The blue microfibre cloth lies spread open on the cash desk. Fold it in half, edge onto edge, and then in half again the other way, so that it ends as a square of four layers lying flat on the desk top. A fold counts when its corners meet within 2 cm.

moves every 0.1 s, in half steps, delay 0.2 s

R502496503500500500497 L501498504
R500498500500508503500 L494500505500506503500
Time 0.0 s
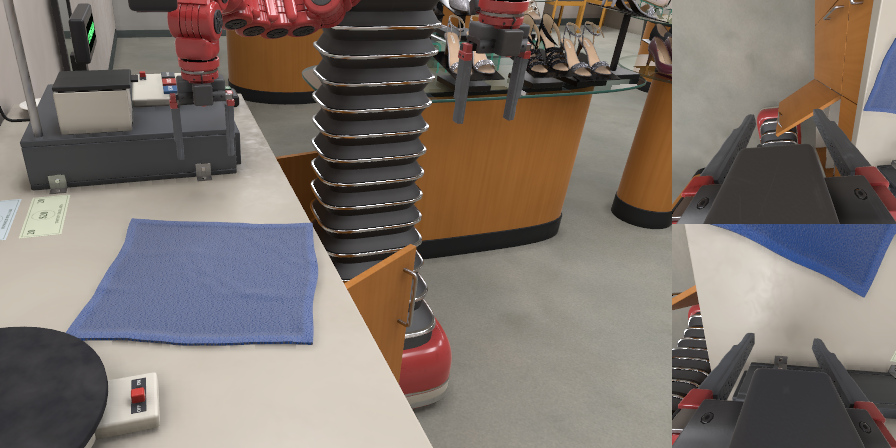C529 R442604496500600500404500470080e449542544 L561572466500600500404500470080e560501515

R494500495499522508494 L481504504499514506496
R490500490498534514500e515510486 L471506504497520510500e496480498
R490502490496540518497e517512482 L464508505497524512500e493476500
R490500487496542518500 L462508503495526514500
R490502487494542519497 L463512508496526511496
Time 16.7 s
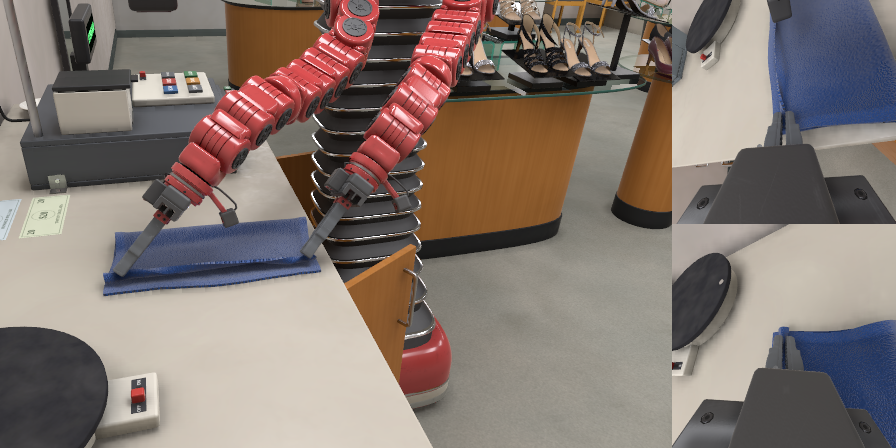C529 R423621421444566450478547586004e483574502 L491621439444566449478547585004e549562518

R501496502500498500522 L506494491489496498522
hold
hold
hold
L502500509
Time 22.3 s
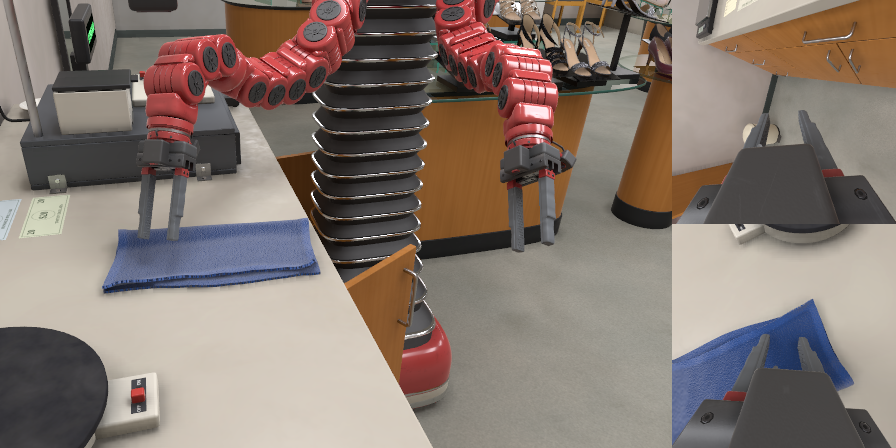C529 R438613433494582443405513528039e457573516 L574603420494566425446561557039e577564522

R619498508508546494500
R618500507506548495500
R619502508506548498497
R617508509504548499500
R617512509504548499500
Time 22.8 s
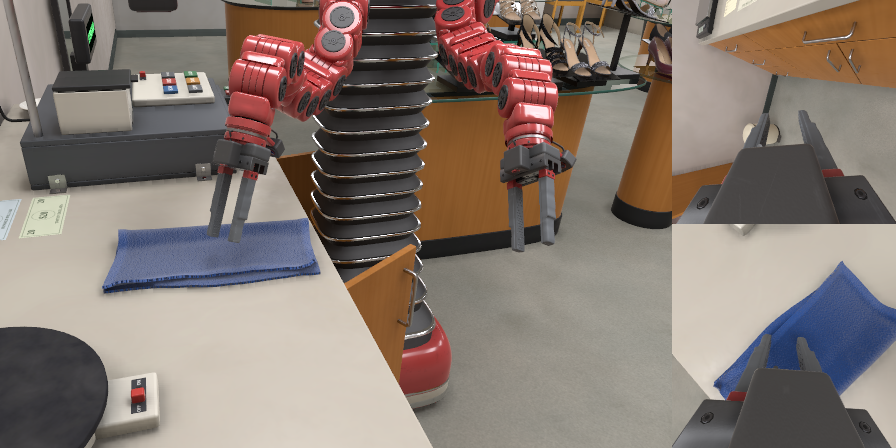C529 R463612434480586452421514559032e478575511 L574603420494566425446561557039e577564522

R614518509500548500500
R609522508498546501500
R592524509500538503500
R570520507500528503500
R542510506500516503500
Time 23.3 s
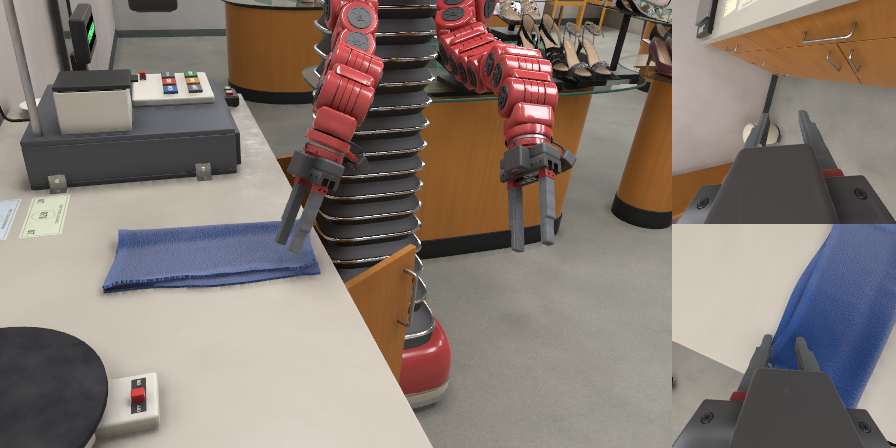C529 R487617435465586463446514583032e504577506 L574603420494566425446561557039e577564522

hold
hold
hold
R503504500508504487500
R507510500515508476500
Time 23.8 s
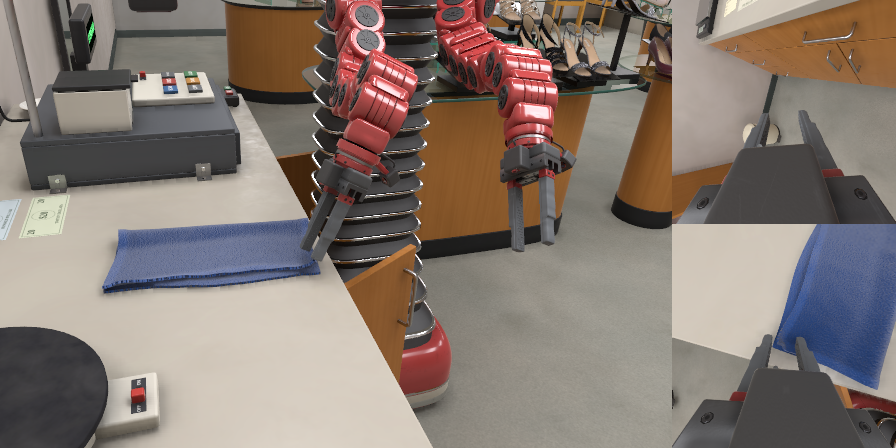C529 R494619435461586466454513588032e515577505 L574603420494566425446561557039e577564522

R509512498518510471500
R510512500517508472500
R509508496514504479500
R509502488512500486500
R509504486512498489500
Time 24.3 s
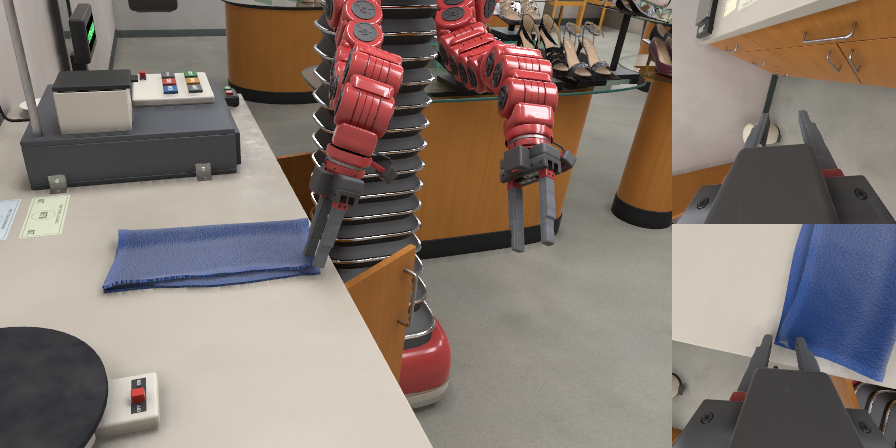C529 R495622435472593476460511591032e512571499 L574603420494566425446561557039e577564522

R510498483510498490500
R507504482511500492500
R510502483511500494500
R511502484508500497500
R511496484502498499500
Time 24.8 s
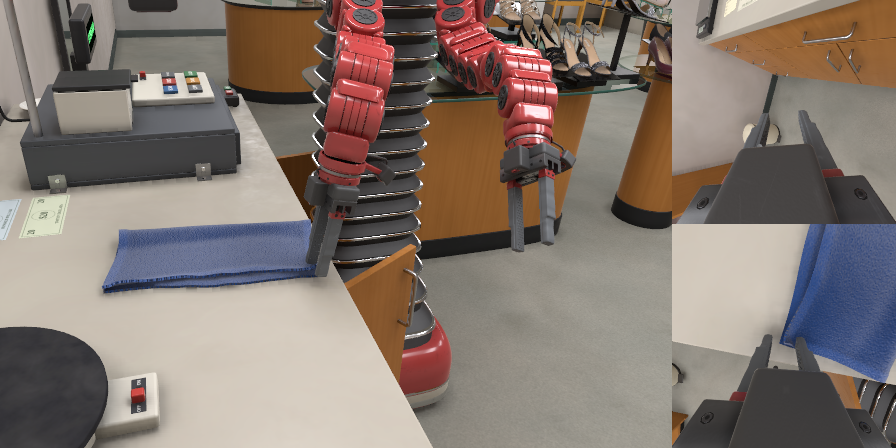C529 R496623431481597486462506592032e511562491 L573603420494566425446561557039e577564522

R506486491495496504500
R501472492488494507500
R500458493481492514500
R499454496479490516500
R500466497485492514500
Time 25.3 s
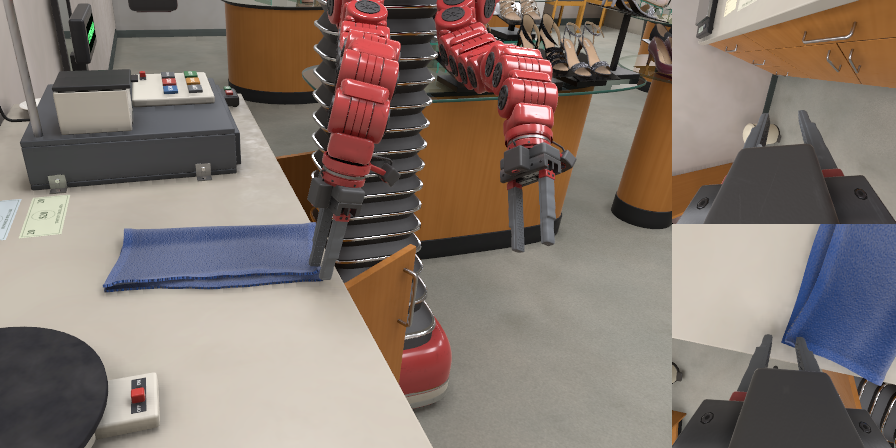C529 R498621428480597485459506591032e513556488 L574603420494566425446561557039e577564522

R500480500
hold
hold
hold
hold
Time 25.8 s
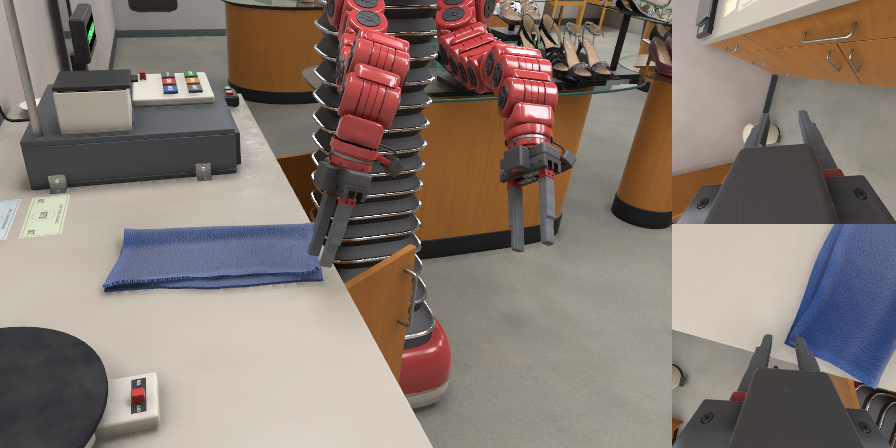C529 R497616427474594476455510589032e515562492 L574603420494566425446561557039e577564522

R471488504497490500500
R438480507496478501500
R403478511493466500500
R384480512491458502503
R374488512490454503500
R371490512490452503500
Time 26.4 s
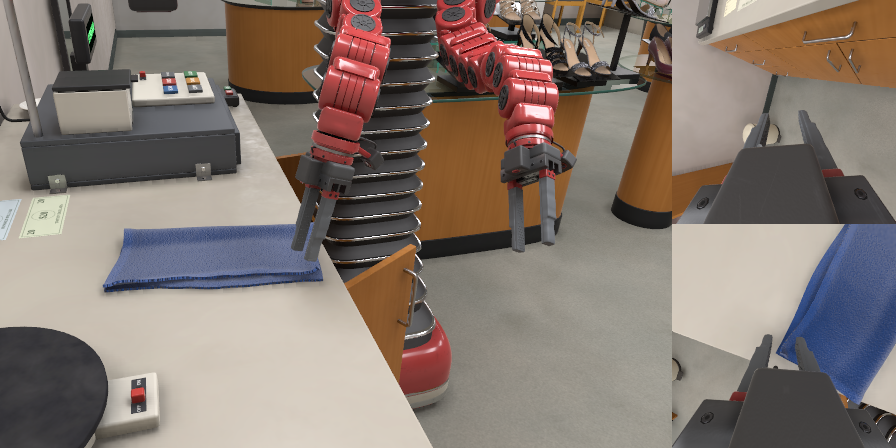C529 R489614428477593472446512583032e507564495 L574603420494566425446561557039e577564522

R374494512489454506500
R372496513488454507503 L502498503
R372498513486454508500
R370498513484454509500
R372502513483456510500
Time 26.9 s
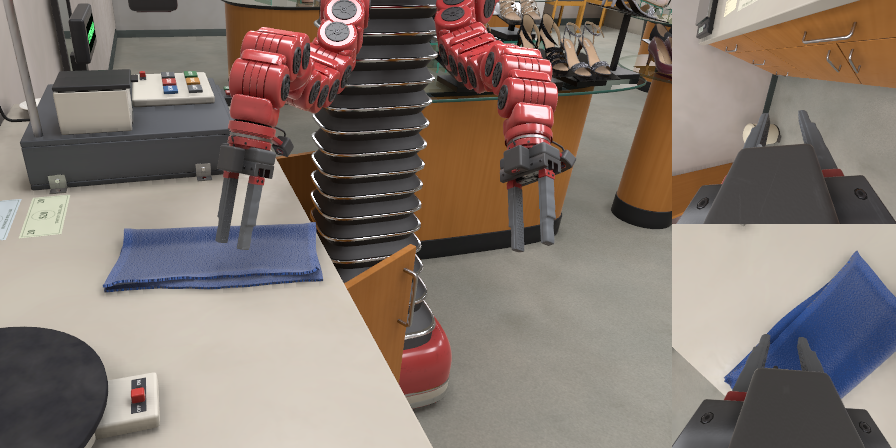C529 R462613430486590458421515559038e480570504 L574603420494566425446561557039e577564522

R374510515484456512503
R377518513482458513500
R384526512482462513500
R406528511484470512500
R432524509487478510500
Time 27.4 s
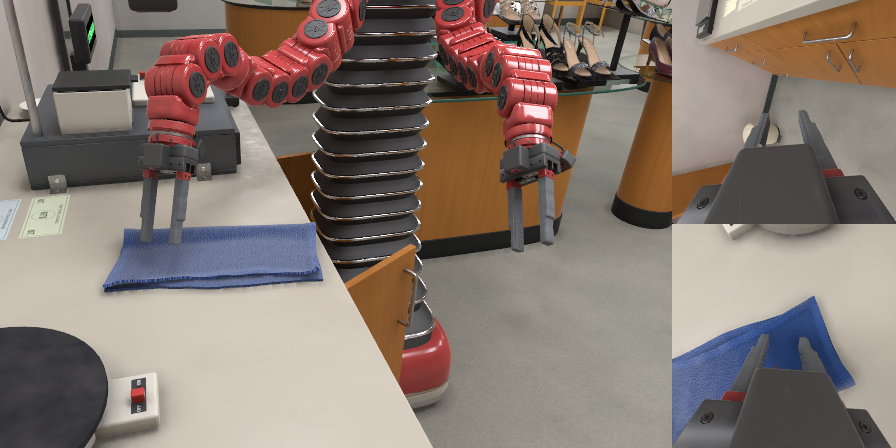C529 R434615432496584446405513528041e457571513 L573603420494566425446561557039e577564522

R462512506492486506500
R482504503
hold
hold
hold
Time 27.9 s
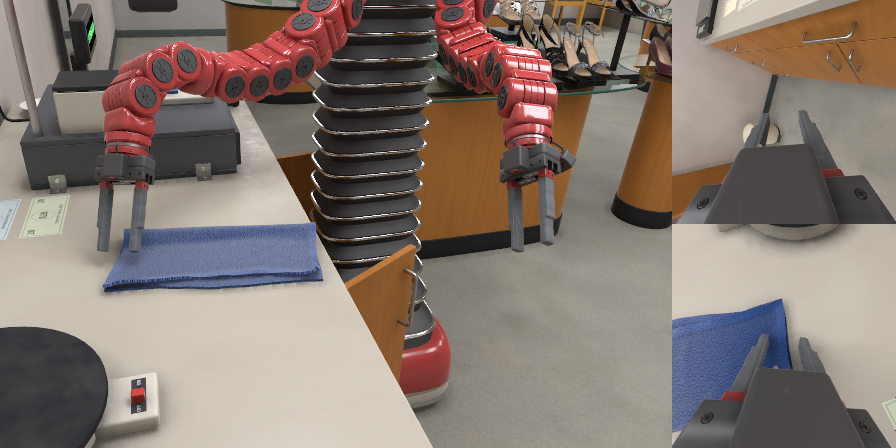C529 R419620434500579439401509511041e448571516 L573603420494566425446561557039e578564522

R502500503
R504506502
R504512502503500500500
R504514502
R504510502
hold
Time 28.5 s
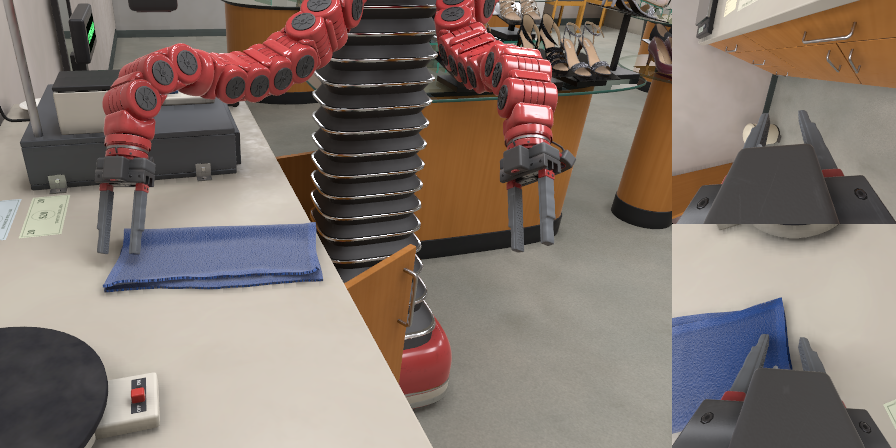C529 R419621434500579439401509511041e448572516 L573603420494566425446561557039e578564522

hold
hold
R502500503
hold
R502502503
hold
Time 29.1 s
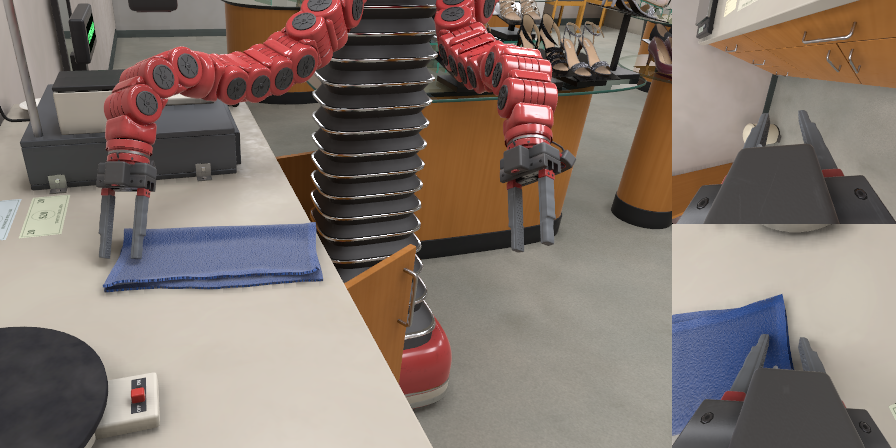C529 R420623433500580440401509511041e448572516 L574603420494566425446561557039e578564522

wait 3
R501498502
R501500502
R501502502
hold
R500500503
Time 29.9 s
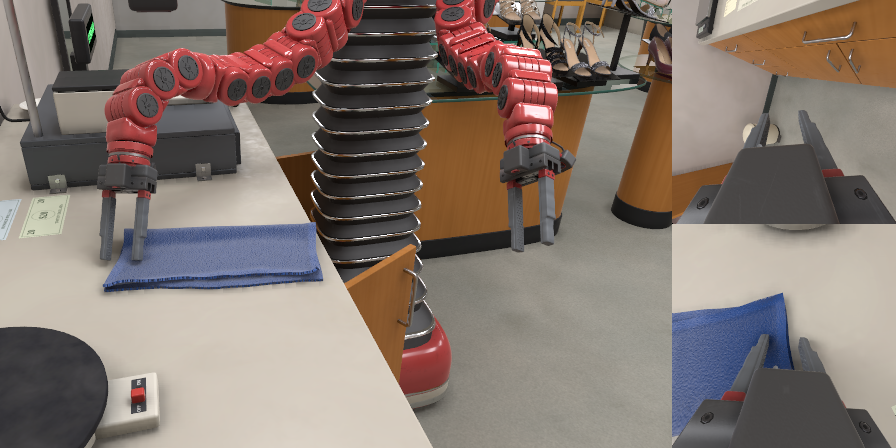C529 R420624434500580440401509511041e449573516 L574603420494566425446561557039e578564522

R500500503
hold
R501500502
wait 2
R504500502500502500490
R508500501
R513500500500500500480
R516500501
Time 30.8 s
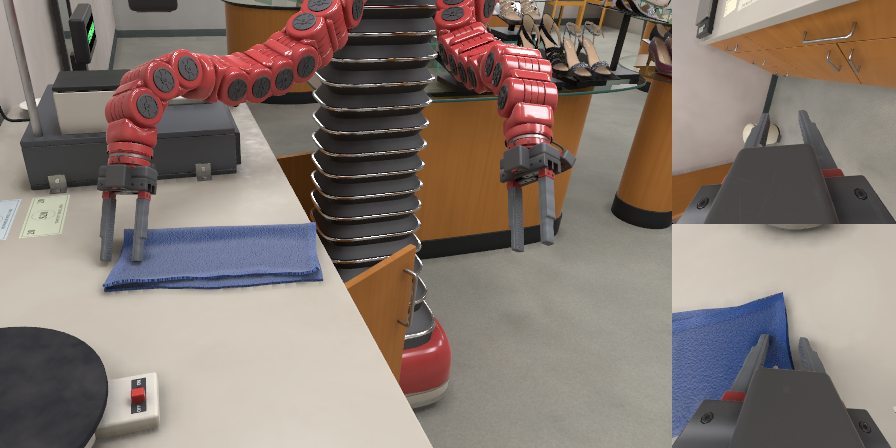C529 R420624434500580440401509512041e448573516 L574603420494566425446561557039e577564522

R516502501501500502490
R517502500501500502490
R514502499501500502492
R513502500500500500494
R508504501
